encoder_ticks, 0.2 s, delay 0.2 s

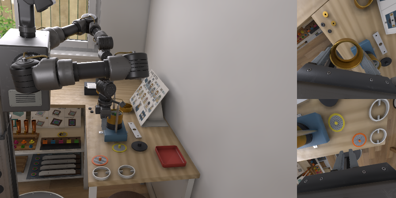R joints 100 9 -113 125 -67 -4 28, 379 -87 917, 0 0 -100, -8 -100 0, 16. L joints 111 40 -116 126 -71 5 34, 437 271 977, 1 0 -100, 65 -76 1, 91. Torso joints 754. Base. Camera 161 -1164 1556, 35 85 -39, 94 -32 13
3188,2153,766,3474,1287,2006,2366,16,3307,2504,726,3480,1243,2104,2431,91,754,0,0,2048

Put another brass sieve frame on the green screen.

3124,2301,683,3578,1296,1866,2299,16,3368,2357,793,3519,1260,2192,2633,81,754,0,0,2048
